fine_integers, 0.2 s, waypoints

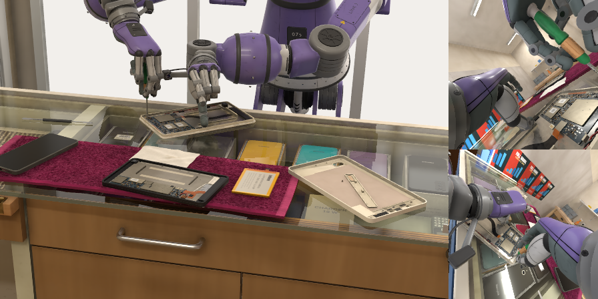R 600 -250 64, 14 3 -99, 68 73 12, 13, tips 15 33 125, 24 61 126, 6 60 126, -10 41 64. L 650 -118 45, 71 28 -64, -64 -11 -76, 45, tips 13 -7 123, 15 -90 124, 6 -44 74, -10 -40 66. Camera 1964 186 538, -90 -18 -39, -20 98 2
60011,-24953,6413,11131,28123,1252,1313,1502,3256,12451,2393,6092,12575,586,6047,12562,-1011,4103,6417,65008,-11799,4509,-18410,14330,-5484,4454,1339,-717,12257,1458,-8956,12390,643,-4387,7390,-996,-3985,6571

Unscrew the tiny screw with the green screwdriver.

60029,-24812,6213,16663,25018,988,1328,1481,3240,12450,2393,6099,12575,587,6039,12564,-1013,4047,6559,65097,-11741,4450,-18398,14326,-5487,4717,1316,-414,12255,1461,-8954,12393,645,-4387,7367,-999,-4005,6530
